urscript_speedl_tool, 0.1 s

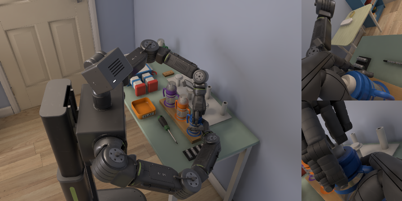R 226 1073 1004, -68 42 60, 66 0 75, 63, tips 12 2 104, 17 76 105, 3 79 105, -11 80 102, -23 78 91. L 224 1015 1006, 0 100 0, 10 0 100, 69, tips 13 -4 105, 20 -82 106, 5 -88 105, -8 -34 54, -18 -32 48. Base. Camera 1147, 0 67 74, 100 0 0

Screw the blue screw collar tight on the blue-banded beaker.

speedl(in_tool([0.000, 0.000, 0.000, 0.00, 0.00, 0.00]), a=5) # right
rq_move(57) # right
set_thumb([0.007, 0.012, 0.001]) # right
set_index([0.000, 0.000, 0.000]) # right
set_middle([0.000, 0.000, 0.000]) # right
set_ring([0.000, 0.000, 0.000]) # right
set_little([0.000, 0.000, 0.000]) # right
speedl(in_tool([0.000, 0.000, 0.000, 0.00, 0.00, 0.00]), a=5) # left
rq_move(12) # left
set_thumb([0.000, 0.000, 0.000]) # left
set_index([0.000, 0.000, 0.000]) # left
set_middle([0.000, 0.016, 0.000]) # left
set_ring([0.000, 0.000, 0.000]) # left
set_little([0.000, 0.000, 0.000]) # left
set_base([0.000, 0.000, 0.00])
